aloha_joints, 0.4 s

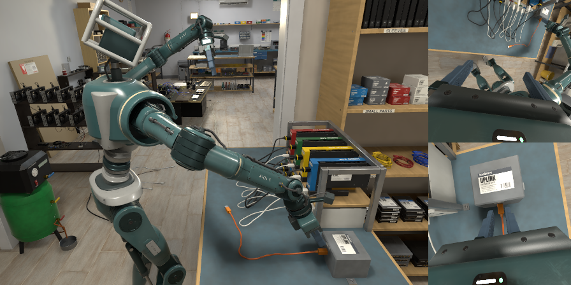R joints 52 98 -85 87 78 -30 34, 366 -672 917, 43 -27 -86, -53 -85 0, 24. L joints 114 19 -74 70 -56 99 -153, 453 10 1329, -9 -43 -90, -58 -71 40, 110. Torso joints 462. Base. Camera -246 -1049 1514, 51 77 -39, 83 -56 -3
[1.992, 0.331, -1.291, 1.226, -0.985, 1.730, -2.662, 1.00, 0.913, 1.715, -1.489, 1.525, 1.353, -0.521, 0.596, 0.22, 0.462, 0.000, 0.000, 0.000]

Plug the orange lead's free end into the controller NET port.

[1.995, 0.328, -1.290, 1.218, -0.983, 1.734, -2.663, 1.00, 1.027, 1.947, -1.428, 1.771, 1.657, -0.638, 0.071, 0.22, 0.460, 0.000, 0.000, 0.000]
